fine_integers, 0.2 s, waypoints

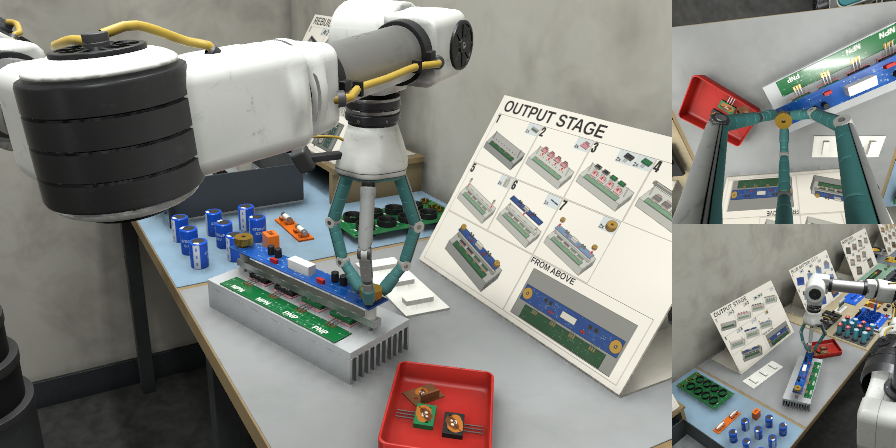R 401 -448 881, 1 0 -100, 72 70 1, 21, tips 0 -18 199, 14 9 199, -14 9 199. Base. Camera -59 -1003 1246, 55 75 -36, 80 -59 0
40120,-44844,88115,12239,28856,75,2093,0,-1789,19891,1362,852,19891,-1423,862,19896,0,0,0

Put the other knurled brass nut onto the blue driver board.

40126,-44901,88070,15311,27359,69,609,0,-742,19588,-112,38,19353,36,-294,19296,0,-15,0
